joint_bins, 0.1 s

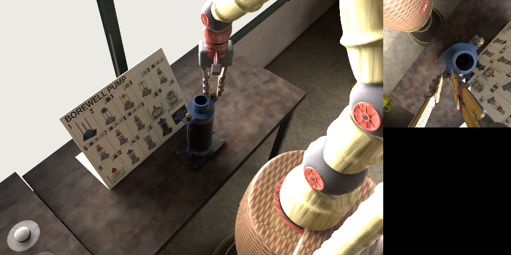R joints 23 -5 33 110 0 42 33, 427 -170 264, 0 0 -100, 83 56 0, 24. Torso joints 252. Base. Camera 82 470 1060, 33 -49 -81, -84 -55 -1

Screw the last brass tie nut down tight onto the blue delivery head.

128 128 128 128 128 128 128 0 128 128 128 128
